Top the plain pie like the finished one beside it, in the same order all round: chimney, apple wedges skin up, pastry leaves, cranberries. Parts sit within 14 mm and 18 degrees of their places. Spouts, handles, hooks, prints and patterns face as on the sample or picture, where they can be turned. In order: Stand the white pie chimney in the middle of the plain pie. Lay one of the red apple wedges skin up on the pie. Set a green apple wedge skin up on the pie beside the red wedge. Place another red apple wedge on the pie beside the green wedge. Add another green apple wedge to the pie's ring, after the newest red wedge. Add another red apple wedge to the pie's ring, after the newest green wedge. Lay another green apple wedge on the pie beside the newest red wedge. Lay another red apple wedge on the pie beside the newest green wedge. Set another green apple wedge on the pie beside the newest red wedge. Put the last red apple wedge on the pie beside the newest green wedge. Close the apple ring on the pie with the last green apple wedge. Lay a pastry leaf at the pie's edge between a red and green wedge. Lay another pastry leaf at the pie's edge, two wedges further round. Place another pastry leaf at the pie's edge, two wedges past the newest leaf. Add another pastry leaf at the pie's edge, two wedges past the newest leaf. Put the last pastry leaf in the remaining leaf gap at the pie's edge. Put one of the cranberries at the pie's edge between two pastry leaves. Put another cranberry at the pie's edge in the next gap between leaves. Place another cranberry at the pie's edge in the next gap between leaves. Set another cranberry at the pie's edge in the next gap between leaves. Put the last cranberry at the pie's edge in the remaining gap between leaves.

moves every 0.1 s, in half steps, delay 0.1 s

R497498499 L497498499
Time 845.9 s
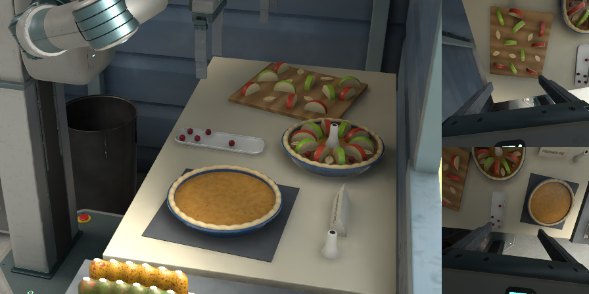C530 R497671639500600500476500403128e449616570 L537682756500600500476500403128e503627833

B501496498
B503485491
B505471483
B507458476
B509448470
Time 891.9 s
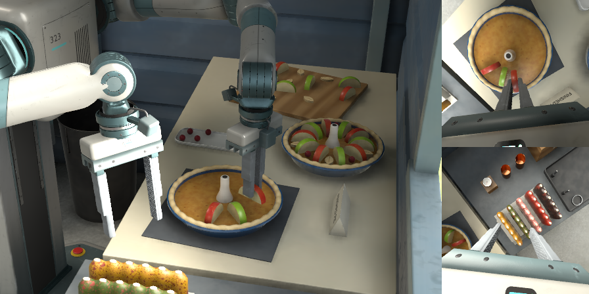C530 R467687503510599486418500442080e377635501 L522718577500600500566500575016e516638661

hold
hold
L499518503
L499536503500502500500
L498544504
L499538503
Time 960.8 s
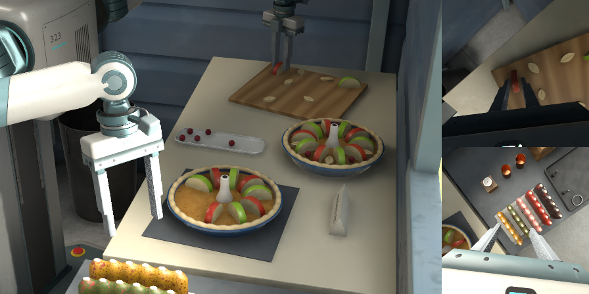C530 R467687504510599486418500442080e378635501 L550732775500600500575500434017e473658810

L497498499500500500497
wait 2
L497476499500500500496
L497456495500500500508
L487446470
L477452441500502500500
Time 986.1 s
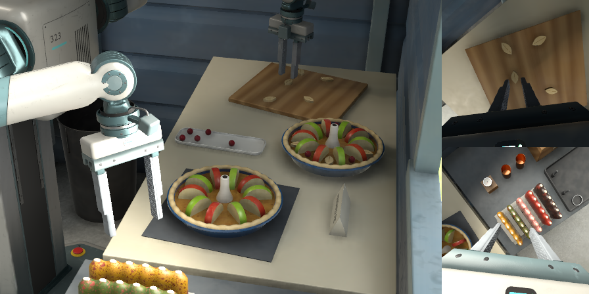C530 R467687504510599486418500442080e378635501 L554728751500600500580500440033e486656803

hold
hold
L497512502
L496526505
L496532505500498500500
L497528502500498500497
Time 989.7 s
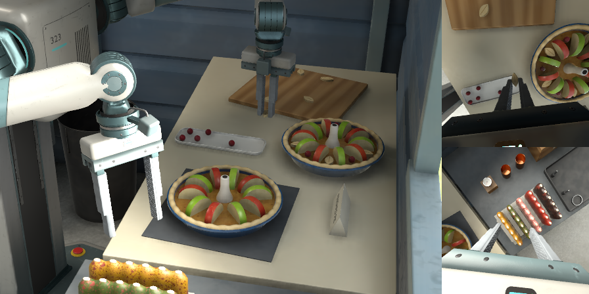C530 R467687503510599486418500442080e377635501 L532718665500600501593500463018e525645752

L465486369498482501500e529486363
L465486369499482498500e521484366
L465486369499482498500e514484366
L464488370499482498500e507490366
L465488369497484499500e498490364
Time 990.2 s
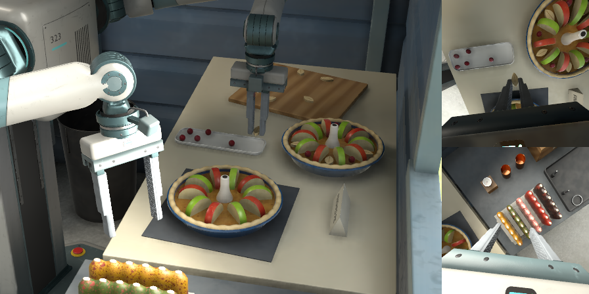C530 R467687503510599486418500442080e377635501 L525715636500600501597500477018e531642723

L465488369497484499500
L465486369497484499500
L465486369497484499500
L465486369499486498500
L465488369499486498500
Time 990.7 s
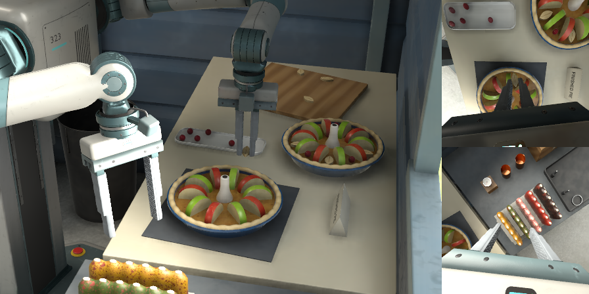C530 R467687503510599486418500442080e377634501 L518713606500600501599500489018e529640693

L465492369499488498500
L465498372497488499500
L467510375497490499500
L469520381497492499500
L473530395499494498500
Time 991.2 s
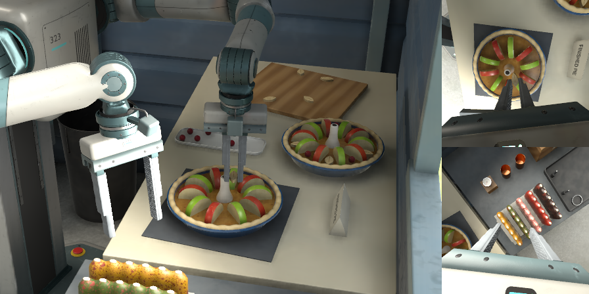C530 R467687503510599486418500442080e377634501 L511713578499600501600501498018e519641665

L478534413499494498500
L486534442
L492532467497496499500
L497520485
hold
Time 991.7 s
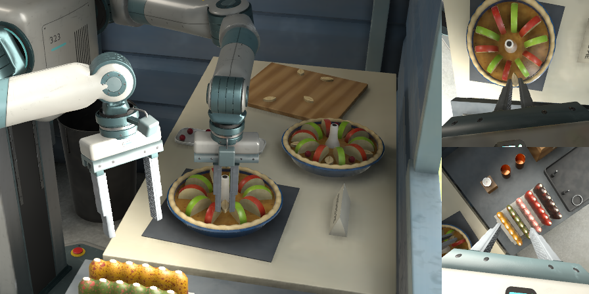C530 R467687503510599486418500442080e377634501 L507720562499600501600501502018e508647648

hold
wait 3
L501498504
L500498507
hold
hold
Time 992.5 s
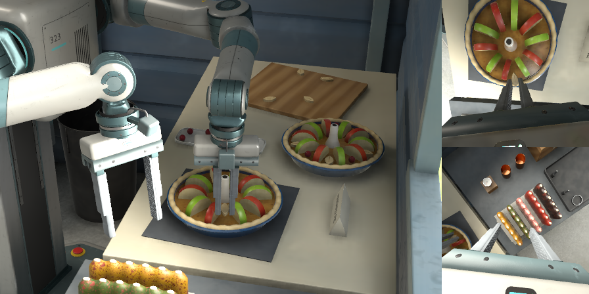C530 R467687503510599486418500442080e377634501 L507721562500600500600500502018e508647647

hold
hold
L501508504
L502520506
L501526509
L501524509
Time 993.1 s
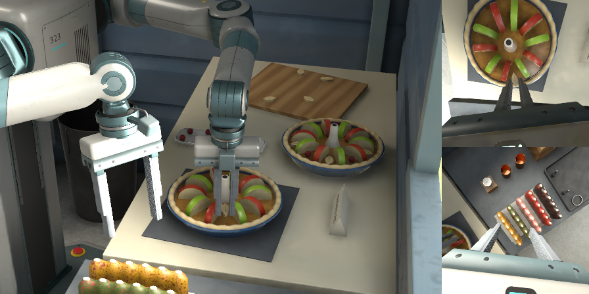C530 R467687503510599486418500442080e377634501 L507722562500600500600500502018e509648648

L498522508
L497524507
L498520504
L499514503
hold
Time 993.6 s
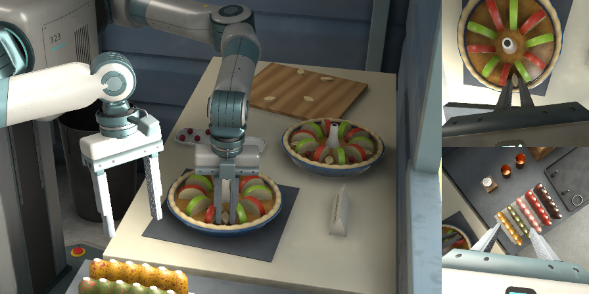C530 R467687503510599486418500442080e377634501 L507728564500600501600500502018e509652648

L499500503499500498506
hold
L499498503
L499498503500500500500
hold
hold
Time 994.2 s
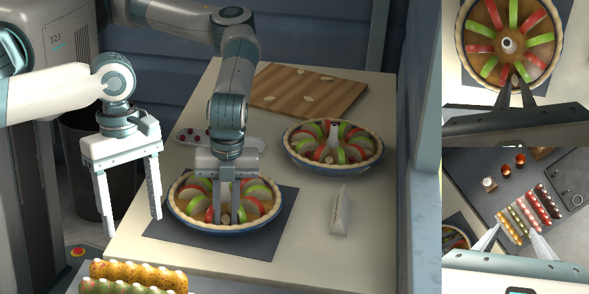C530 R467687503510599486418500442080e377634501 L507729563500600500600500502024e509652648

L498482501
L498464501
L498446501
L500438507
L507434529
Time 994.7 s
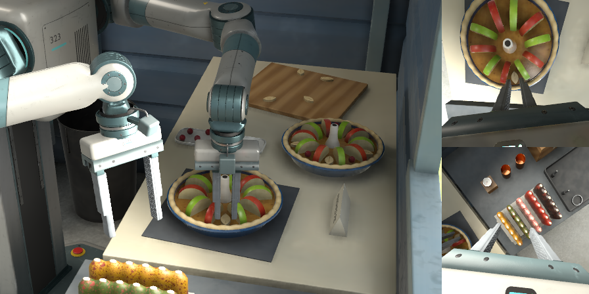C530 R467687503510599486418500442080e377634501 L507723563500600500600500502024e509649648

L518436553500498500500
L531448585500496500500
L540462610500494500509
L546480626501492502500e559480614
L549490631501490502500e554484618
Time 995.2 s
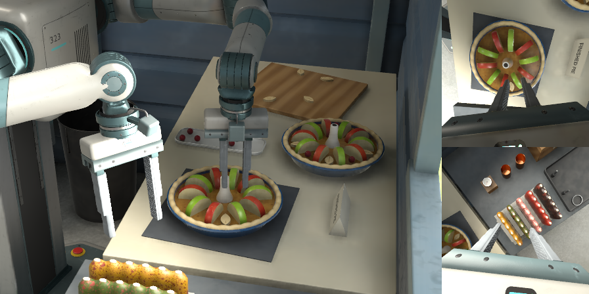C530 R467687503510599486418500442080e377634501 L513712578501600500600499504033e517641661

L549496631501488502500
L547498632501488502500
L547498632501486502500
L547498632501484502500
L549498631500484500500
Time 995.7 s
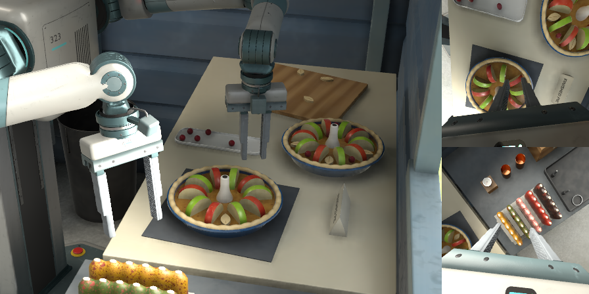C530 R467687503510599486418500442080e377634501 L524711606500600500599500514033e528639689

L549498631502482499500
L549500631502482499500
L549500631503480501500
L547500632501480502500e495500619
L547500632501480502500
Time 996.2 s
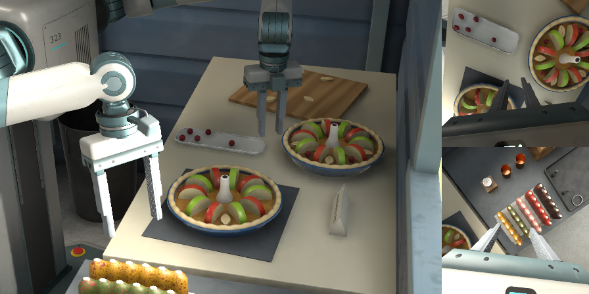C530 R467687503510599486418500442080e377634501 L535712634500600500596500527033e531640717

L547498632500480500500
L549498631500480500500
L549498631502480499500
L549500631502480499500
L549500631502480499500
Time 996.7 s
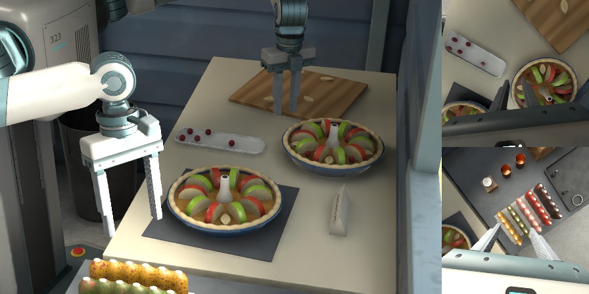C530 R467687503510599486418500442080e377635501 L546712662500600500591500541033e527641743

L549500631500482500500e464510594
L548506629501482502500e462510588
L547514628501484502500e462516580
L546528626502484499500e462520573
L544540624502486499500
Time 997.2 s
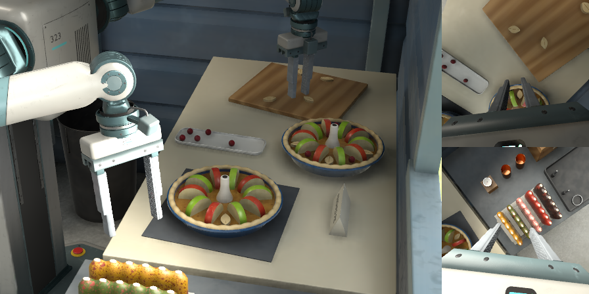C530 R467687503510599486418500442080e377634501 L556713690499600500585501553033e519643765

L544546620502486499500
L542548614500488500500
L537546603500490500500
L532540587502492499500
L523532564
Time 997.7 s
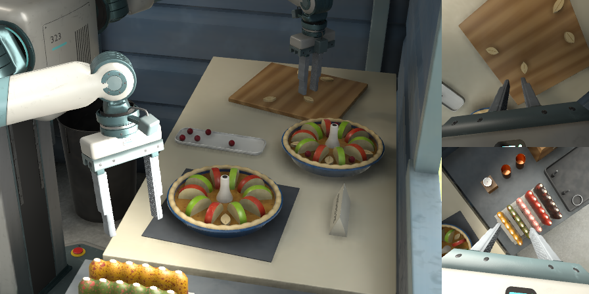C530 R467687503510599486418500442080e377635501 L566724715499600500579501561033e511650778

L514524543
L508514523501498497500
L502506511
hold
L497498499500500500500
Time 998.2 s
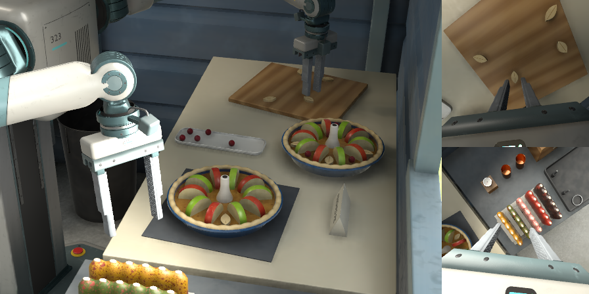C530 R467687503510599486418500442080e377635501 L569728722500600500578500563033e508652782

L497498499
hold
hold
hold
hold
L496498498
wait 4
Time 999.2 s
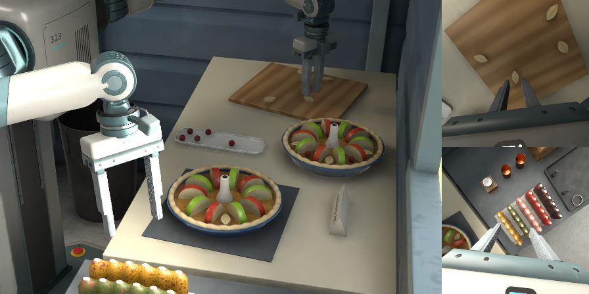C530 R467687503510599486418500442080e377635501 L568728722500600500578500563033e508652782

L498512501500504500500
L499526503500506500500
L499532503
L498528501500502500497
L498518501500502500496
L498512501
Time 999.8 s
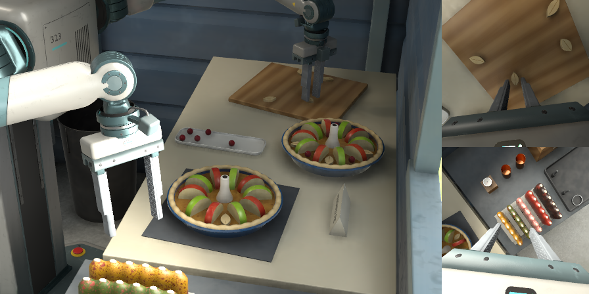C530 R467687503510599486418500442080e377635501 L569733722500600500580500561030e509654781

L498504501500500500497
hold
L498498501499500498497
hold
L498498501500500500497
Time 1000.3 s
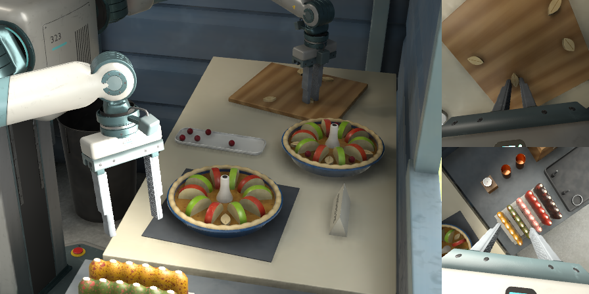C530 R467687503510599486418500442080e377635501 L568734722500600501580500560023e509654781

hold
hold
L497476499500500500497e502486496
L497456495
L492438474
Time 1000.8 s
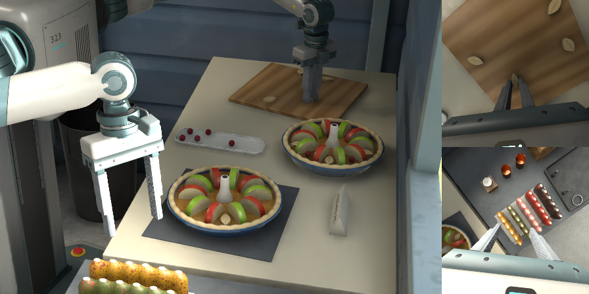C530 R467687503510599486418500442080e377635501 L568734722499600501580500560019e509654781

L483434449500498500500
L476434417500496500497
L472438396500492500496
L467444382500490500508
L466448376500488500500e544466425
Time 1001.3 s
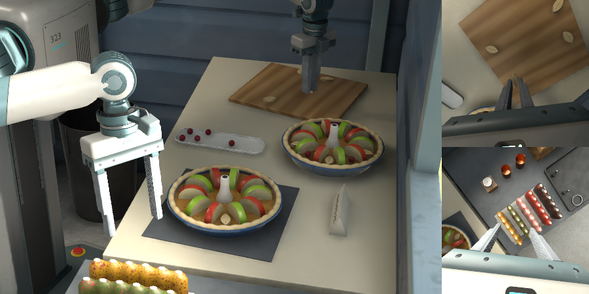C530 R467687503510599486418500442080e377635501 L565721710500600500578500562017e512649776

L463456373500486500500
L464468370500484500500
L463480369498484501500
L464490367498482501500
L463496369498480501500e539486392
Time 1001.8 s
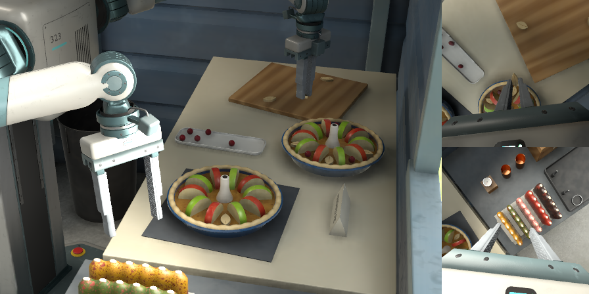C530 R467687503510599486418500442080e377635501 L558712682500600501571499570017e522643759

L463498369499480498500
L463498369499480498500
L464498367499478498500
L464500367498478501500
L464500367498478501500
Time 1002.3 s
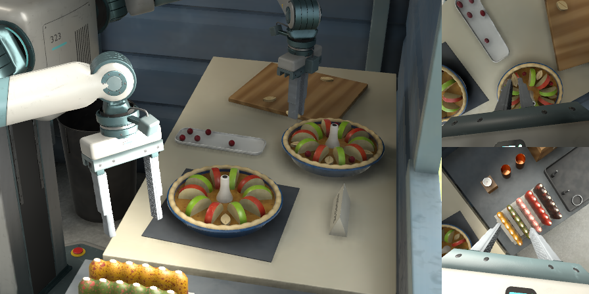C530 R467687503510599486418500442080e377634501 L551712653500600501560499580017e529640735

L463500369499478498500e508496375
L463502369499478498500e501494372
L464504370499480498500e494496369
L464508370499480498500
L464512370499482498500
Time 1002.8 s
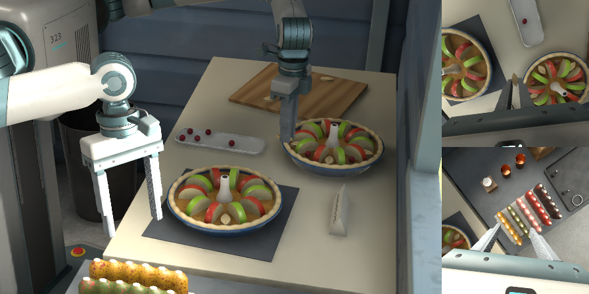C530 R467687503510599486418500442080e377634501 L543712624500600501545499589017e530639707

L464514370497484499500
L465516372497484499500
L466516376497486499500
L469516389499488498500
L474516407499490498500
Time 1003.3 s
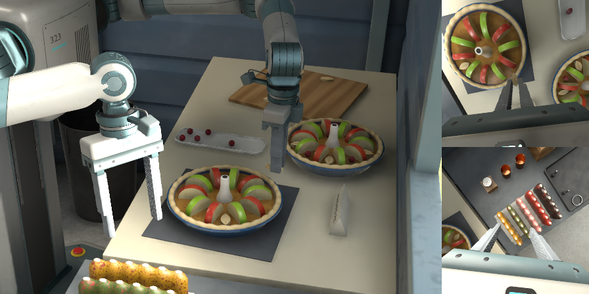C530 R467687503510599486418500442080e377635501 L536716598499600501535499594017e525641679

L482518433
L488520457
L494514480497498499500
L496506493
L498500501
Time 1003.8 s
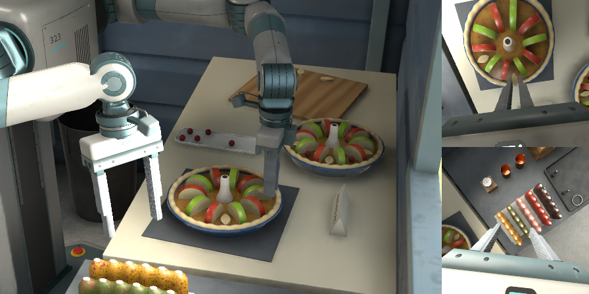C530 R467687503510599486418500442080e377634501 L532720580500600501529499596017e519645664

hold
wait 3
L501498504
hold
hold
hold
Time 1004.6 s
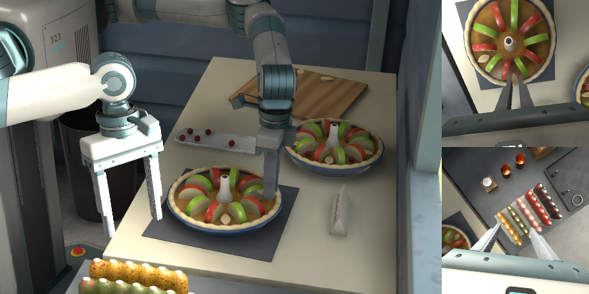C530 R467687503510599486418500442080e377634501 L532721580500600500529500596017e519645664

L494510506
L493520507
L491526508
L492524506500500500500
L493524504
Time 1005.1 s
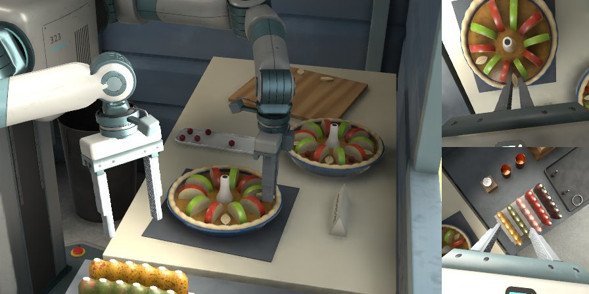C530 R467687503510599486418500442080e377634501 L531724581500600500529500596017e520647665

L495526503
L497520502
L498514504
hold
L498502504500500500510
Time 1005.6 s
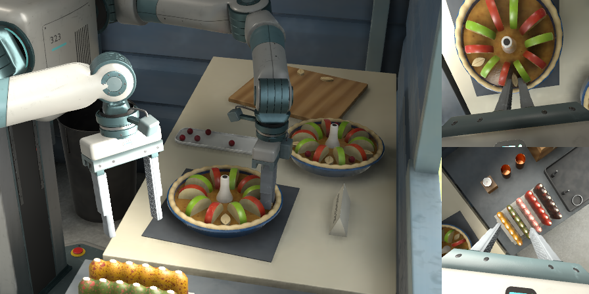C530 R467687503510599486418500442080e377634501 L530729581500600500529500596017e520650665

L499498503500500500506
hold
hold
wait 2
L498482501
L498464501
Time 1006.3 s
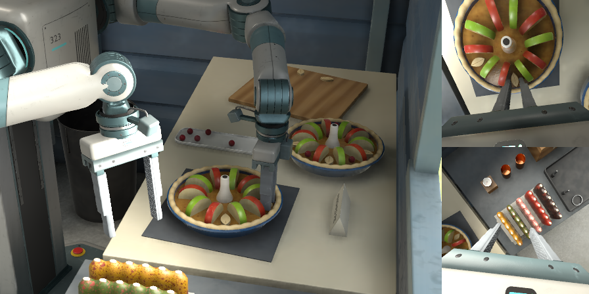C530 R467687503510599486418500442080e377634501 L530729581500600500529500596023e520650665

L498446501
L498440508
L506442534
L517450565
L529462598
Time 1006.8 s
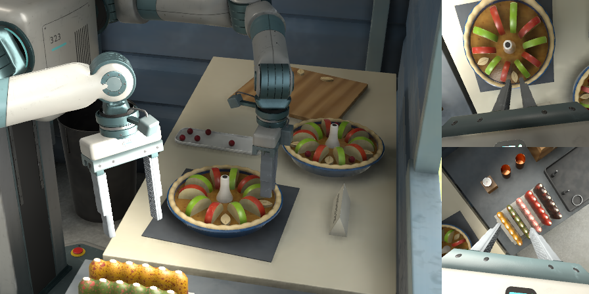C530 R467687503510599486418500442080e377634501 L530719582500600500529500596023e520644667

L535474621500500500509
L537482631
L537486634e530484620
L538488636
L538488636
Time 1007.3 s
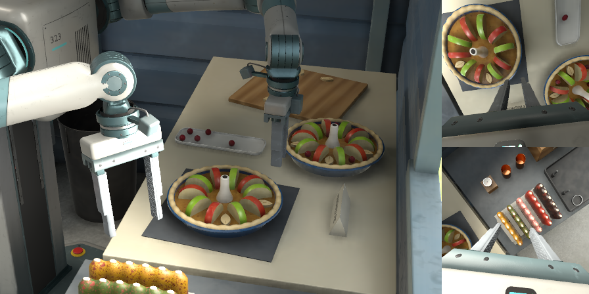C530 R467687503510599486418500442080e377634501 L538714606501600500529500596032e528639691

L538490636
L538494636
L539496635
L539498635
L539498635
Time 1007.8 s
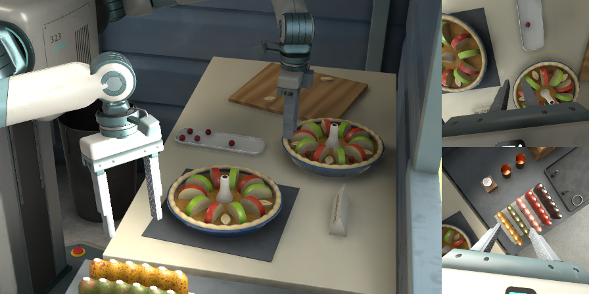C530 R467687503510599486418500442080e377635501 L547712635500600500529500596032e530638719

L538498636e482504610
L538498636
L538498636
L537498634
L538498636
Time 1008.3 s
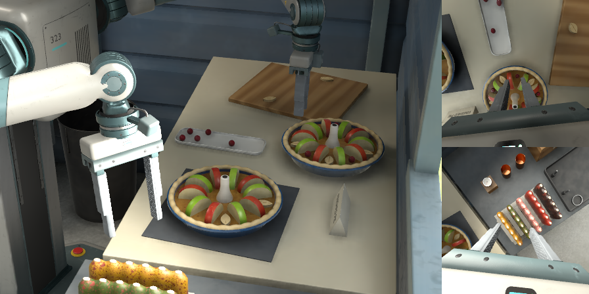C530 R467687503510599486418500442080e377635501 L555712664500600500529500596032e526640745

L539500635
L539504635e465514581
L538510633e463510575
L537516631
L537522631
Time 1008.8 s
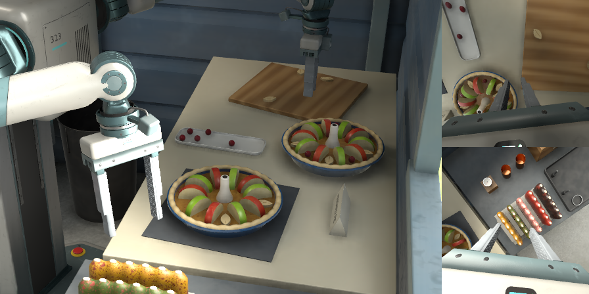C530 R467687503510599486418500442080e377635501 L564713694500600500529500596032e518643766

L537526631
L538526633
L537528631
L537528631
L536528630
